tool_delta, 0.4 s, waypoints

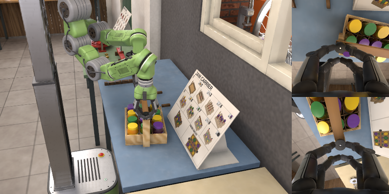R -5 662 1038, 0 100 0, 100 0 -10, 20, tips 18 -18 146, 18 18 145, -18 5 141, -18 -5 141. L -39 661 1321, 0 100 0, 23 0 -97, 20, tips 19 18 147, 18 -19 146, -18 -6 142, -18 5 142. Base. Camera 841, 0 48 88, 100 1 0

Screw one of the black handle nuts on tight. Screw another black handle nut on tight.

R501493500500500544485t500524488i500465481m500481489r500519488 L501492500500500545485t499478490i500529486m500516492r500483491 B500500500
